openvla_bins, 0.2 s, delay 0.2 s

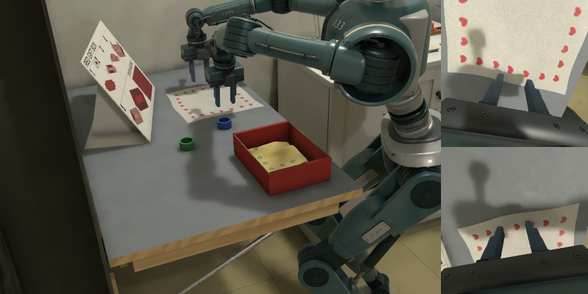R -72 -249 1817, 6 87 49, 93 -22 28, 40. L 15 -147 1627, 2 79 61, 93 -23 27, 40. Base. Camera 1488, -7 -87 -49

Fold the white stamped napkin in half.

128 133 131 128 128 128 92 128 134 131 128 128 128 93 128 128 128
